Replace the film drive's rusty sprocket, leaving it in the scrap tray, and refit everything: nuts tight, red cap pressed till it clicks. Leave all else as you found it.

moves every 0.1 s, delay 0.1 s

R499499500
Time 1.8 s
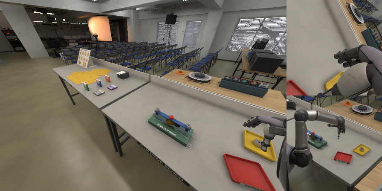C534 R601579305500600500529500596081t513490603i518589604m503590605r489590602e532516253 E517534

R499497500
R499493500e500493500
R499486500e500486500
R499478500e500478500
R499471500e499474500
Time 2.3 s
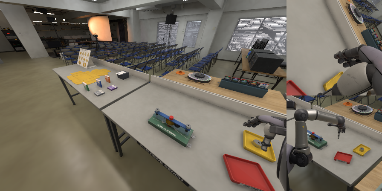C534 R601579305500600500529500596081t513490603i518589604m503590605r489590602e532516253 E517534

R499466500e499472499
R499467500e499472499
R499469500e499472499
R499471500e500472500
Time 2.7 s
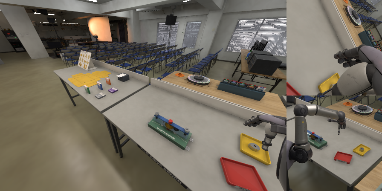C534 R601577305500600500528500596081t513490603i518589604m503590605r489590602e531516253 E517534

R499472500e500472500
R499472500e500472500
R499473500e500472500
R499472500e500472500
